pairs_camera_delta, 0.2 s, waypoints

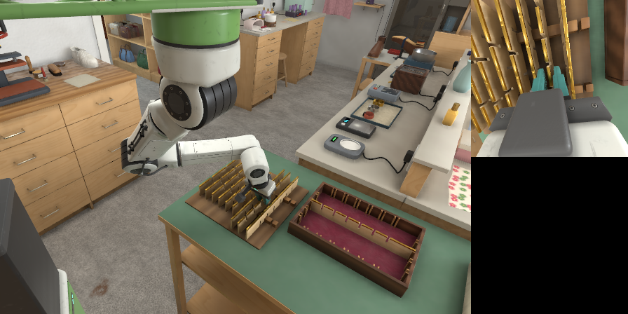R 102 149 1066, 20 57 80, 79 39 -47, 18. Base. Camera 1616, 4 -81 -59

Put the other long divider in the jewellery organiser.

position x=+0 y=+2 z=+1 | base forward=+0 left=+0 turn_left=+0.0
